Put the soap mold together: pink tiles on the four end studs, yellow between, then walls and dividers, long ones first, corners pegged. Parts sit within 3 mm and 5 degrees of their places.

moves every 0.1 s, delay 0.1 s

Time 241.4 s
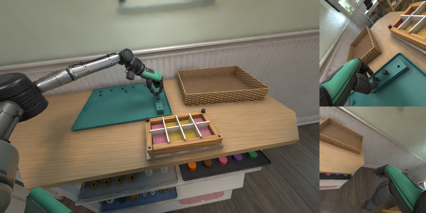C539 R619525275499600500539500592096t515488623i521606624m504606625r487607622l472604602e622534192 L492581379503599515401505488002t515465624i516440625m506456572r490460564l479461557e411534308 E523529

Lm500500497l501499498
L500497500m500500497r500500497l501500498
L500492500m500500497r500500497l500500498
L500480500
L500467499m500500497r500499497l500500498
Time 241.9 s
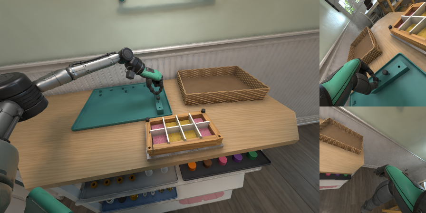C539 R619525275499600500539500592096t515488623i521606624m504606625r487607622l472604602e622534192 L492580379503599515401505488002t515465624i516440625m506456568r490460560l479460554e411534308 E523529

L500461497
L500461495499502500500m500500497l500499498
L499470484499507500500e496488496
L498484467500513500500m500499498r500499499
L496495452500519500500
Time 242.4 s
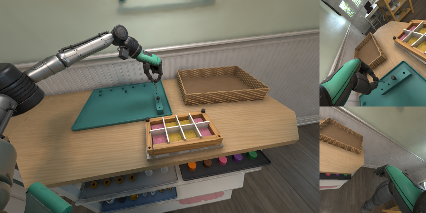C539 R619525275499600500539500592096t515488623i521606624m504606625r487607622l472604602e622534192 L491560373504599515400505495002t515465624i516440625m506456564r490459557l478460552e408528306 E523529

L495499440499524500500r500499499l500499499
L494500434499526500500
L494500433499527500500
L495501433499527500500r499498499e481502484
L495501433499527500500
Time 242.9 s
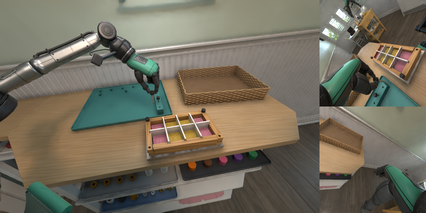C539 R619525275499600500539500592096t515488623i521606624m504606625r487607622l472604602e622534192 L489560344510599512406505535003t515465624i516440625m506455563r490458556l478459551e399531299 E523529

L495500433498527501500
L496500434498526501500
L496504444499522500500
L497510459499517500500
L498514475498511500500
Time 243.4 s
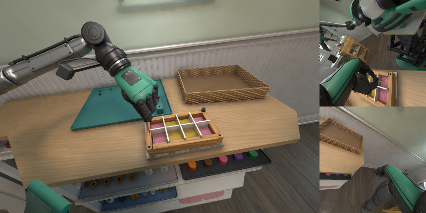C539 R619524274499600500539500592096t515488623i521606624m504606625r487607622l472604602e622534192 L486560307514599507434504575003t515465624i516440625m506455563r490457555l478458551e391532291 E523529

L499516489
L500512497499501500500
L500505499
hold
hold
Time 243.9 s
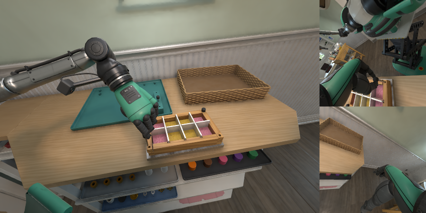C539 R619524274499600500539500592096t515488623i521606624m504606625r487607622l472604602e622534192 L485566302514599504440505580003t515465624i516440625m506455563r490457555l478458551e391533290 E523529

L501500500499500499500
L502500501499500498500
L502501500
L501502500
L500502500
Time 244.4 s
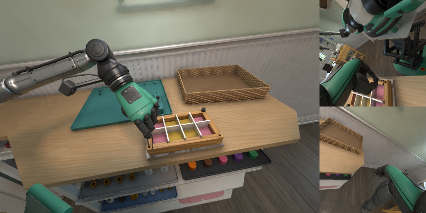C539 R619524274499600500539500592096t515488623i521606624m504606625r487607622l472604602e622534192 L486566302516599503440507579003t515465624i516440625m506455563r490457555l478458551e391534290 E523529

L500502500
L500504499
L500505499
L499504500
L499504500
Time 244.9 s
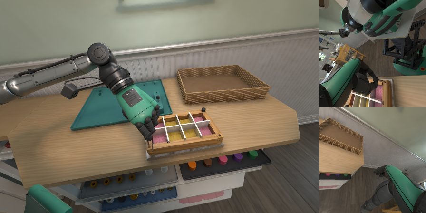C539 R619524274499600500539500592096t515488623i521606624m504606625r487607622l472604602e622534192 L486568302516599503440507580003t515465624i516440625m506455563r490457555l478458551e390534290 E523529

L500503500
hold
hold
L500501500
L500504500
L500505500
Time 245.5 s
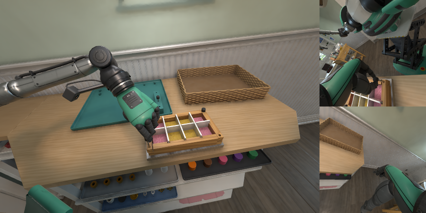C539 R619524274499600500539500592096t515488623i521606624m504606625r487607622l472604602e622534192 L486570302516599503440507580003t515465624i516440625m506455563r490457555l478458551e390534290 E523529

L500504500
L500502500
L501501500
hold
L501500500
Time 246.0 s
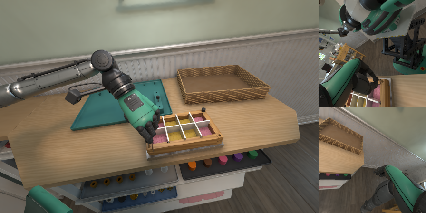C539 R619524274499600500539500592096t515488623i521606624m504606625r487607622l472604602e622534192 L486572302516599503440507580003t515465624i516440625m506455563r490457555l478458551e390535290 E523529

L501500500
L501501500
L500503500
L500505499
L500504499
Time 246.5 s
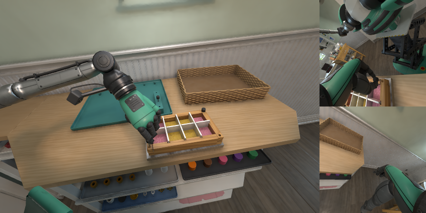C539 R619524274499600500539500592096t515488623i521606624m504606625r487607622l472604602e622534192 L487572302516599503440507580003t515465624i516440625m506455563r490457555l478458551e391535291 E523529

L500502500
hold
L500500500
hold
hold
L500502500
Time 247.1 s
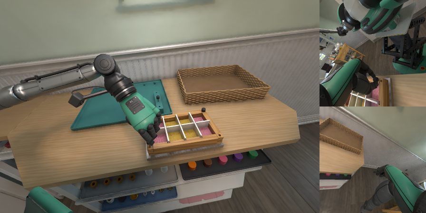C539 R619524274499600500539500592096t515488623i521606624m504606625r487607622l472604602e622534192 L487574302516599503440507580003t515465624i516440625m506455563r490457555l478458551e391535290 E523529

L500506499
L499510499
L499513500
L500511500
L500507500
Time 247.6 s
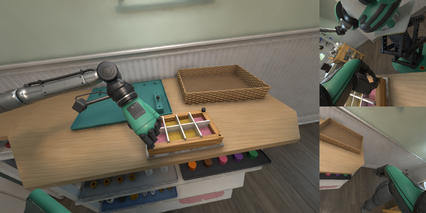C539 R619524274499600500539500592096t515488623i521606624m504606625r487607622l472604602e622534192 L487579302516599503440507580003t515465624i516440625m506455563r490457555l478458551e390536290 E523529

hold
L500501499
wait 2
Lt503487496i502512496
Lt501496499i501504499
Lt500501500i500499500
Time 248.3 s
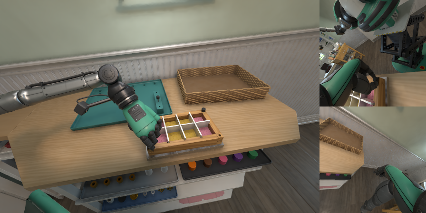C539 R619524274499600500539500592096t515488623i521606624m504606625r487607622l472604602e622534192 L487580302516599503440507580003t515465624i516440625m506455563r490457555l478458551e390536290 E523529

Lt500501500
Lt500502500i499498500
Lt500503500
Lt500506500i499495500m500500502r500501501l500501501
Lt500507500m500499504r500501502
Lt501507501i500497500m500501505r500502506l500501504
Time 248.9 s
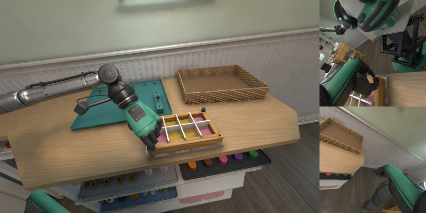C539 R619524274499600500539500592096t515488623i521606624m504606625r487607622l472604602e622534192 L487580302516599503440507580007t515468624i515437626m506455563r490457556l478459551e390536290 E523529

Lt501506501m500502508r500501504l501501504
L500499501t501505501r500502507l501501506
L500494501r500501505
L500486502t500502500m500500502r500501505l501501504e499494500
L500479509500498500500t499498500m500500502r500500502l500500502
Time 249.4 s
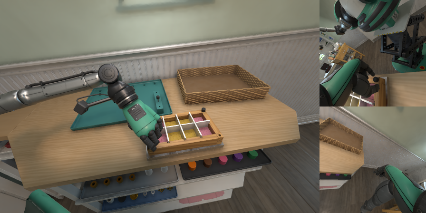C539 R619524274499600500539500592096t515488623i521606624m504606625r487607622l472604602e622534192 L487579302516599503440507580015t516475625i515433626m507457572r490460564l478461557e390536290 E523529

L502476520501496500500r500500501
L504485539500494501500
L505494557500492501500t500498500
L506500567500490501500t500499500e521496521
L506500570501489500500e526495523
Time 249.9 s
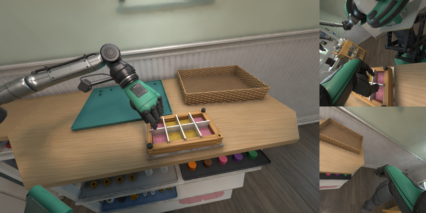C539 R619525275499600500539500592096t515488623i521606624m504606625r487607622l472604602e622534192 L488571319515599505433507574013t515473625i515433626m507457574r490460566l478461559e396534296 E523529

L506500570501489501500e529497523
L506501569501489501500e534497524
L506502565501490501500e536498522
L505503558502491501500e535497518
L503508540502494500500
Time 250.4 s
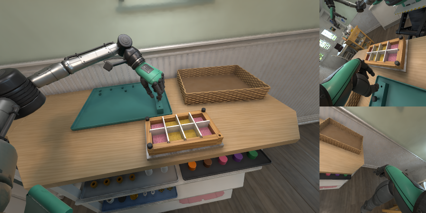C539 R619524274499600500539500592096t515488623i521606624m504606625r487607622l472604602e622534192 L492571356513599507420506559012t515473625i515433626m507457574r490460566l478461559e413532309 E523529

L502511521502497500500
L500509508
L500502502501499500500
hold
hold
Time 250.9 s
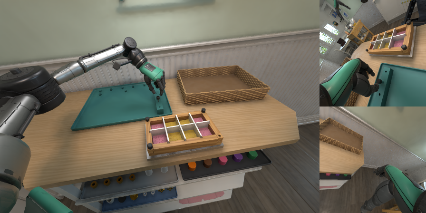C539 R619525275499600500539500592096t515488623i521606624m504606625r487607622l472604602e622534192 L493575368512599508416505554012t515473625i515433626m507457574r490460566l478461559e421533312 E523529

L499502501
L499505502
L500510502
L500513501
L500511500
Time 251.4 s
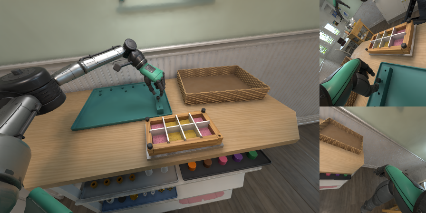C539 R619525275499600500539500592096t515488623i521606624m504606625r487607622l472604602e622534192 L493577368512599509416505554012t515473625i515433626m507457574r490460566l478461559e421534313 E523529

L500506499
L500502499501500500500
hold
hold
Lt500497500i500503500
